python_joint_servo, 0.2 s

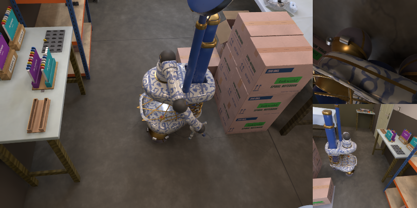R joints -94 105 35 77 -42 45 129, -176 194 219, -4 -59 -81, 98 12 -14, 142, tips 0 -109 127, 95 55 129, -95 55 129. Torso joints 246. Base. Camera 339 1178 1915, -11 -58 -80, -99 12 6
arm.servo_j([-1.643, 1.829, 0.619, 1.352, -0.731, 0.779, 2.252])
arm.gripper.move(0.142)
arm.move_thumb(0.000, -0.109, 0.127)
arm.move_index(0.095, 0.055, 0.129)
arm.move_middle(-0.095, 0.055, 0.129)
torso.move(0.246)
base.move(0.000, 0.000, 0.000)

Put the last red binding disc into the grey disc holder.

arm.move_thumb(0.000, -0.104, 0.131)
arm.move_index(0.090, 0.052, 0.133)
arm.move_middle(-0.090, 0.052, 0.133)
